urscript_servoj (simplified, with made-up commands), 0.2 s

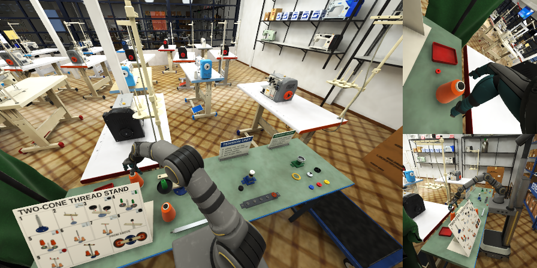R joints -26 45 3 76 27 28 -45, 549 319 157, -1 0 -100, 62 79 -1, 81, tips 13 -9 104, 18 85 106, 3 88 105. Torso joints 573. Base. Camera 19 129 775, 71 -27 -64, -36 -93 0
servoj([-0.4452, 0.7814, 0.0533, 1.3291, 0.4787, 0.4941, -0.7920])
rq_move(0)
set_thumb([0.013, -0.009, 0.104])
set_index([0.018, 0.085, 0.106])
set_middle([0.003, 0.088, 0.105])
set_torso([0.573])
set_base([0.000, 0.000, 0.0000])

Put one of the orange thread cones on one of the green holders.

servoj([-0.5230, 0.8512, -0.0149, 1.2358, 0.4583, 0.4762, -0.6678])
set_thumb([0.012, -0.009, 0.104])
set_index([0.018, 0.087, 0.105])
set_base([0.000, 0.000, 0.0002])
